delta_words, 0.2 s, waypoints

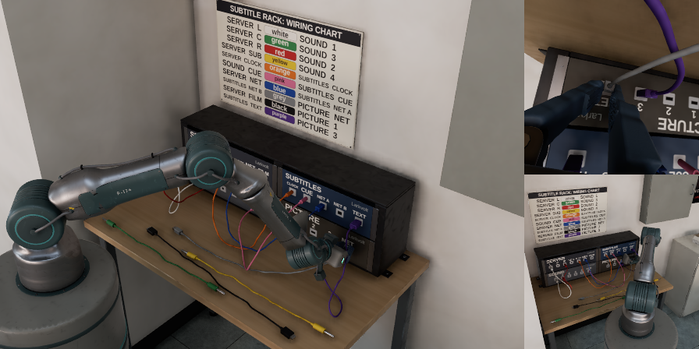R 228 1104 1400, 50 49 71, -78 -11 62, 15. Base. Camera 1170, 0 52 85, 100 1 0

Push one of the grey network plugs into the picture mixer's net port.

R right 4 up 2 away 6 tipaway 3 ccw 1 tipright 2 close 7 B500500500
